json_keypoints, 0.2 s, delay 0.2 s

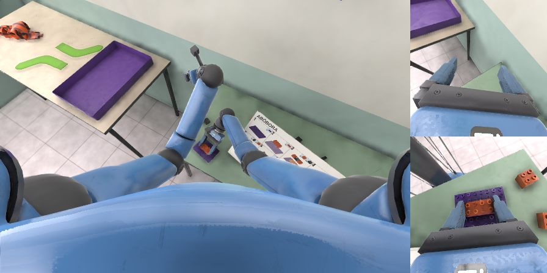R 408 -3 31, -51 47 -72, 68 73 0, 62. L 646 39 344, 72 26 -64, 34 -94 0, 94. Base. Camera 89 0 891, 41 0 -91, 0 -100 0
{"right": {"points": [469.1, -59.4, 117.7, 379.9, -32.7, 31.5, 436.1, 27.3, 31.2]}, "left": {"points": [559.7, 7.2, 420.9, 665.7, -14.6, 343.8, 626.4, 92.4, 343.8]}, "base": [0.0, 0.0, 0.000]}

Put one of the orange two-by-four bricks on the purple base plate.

{"right": {"points": [465.3, -55.7, 101.9, 379.5, -26.1, 15.5, 429.0, 26.7, 14.7]}, "left": {"points": [560.5, 7.2, 420.3, 666.4, -14.5, 343.1, 627.1, 92.5, 343.2]}, "base": [0.0, -0.1, 0.000]}
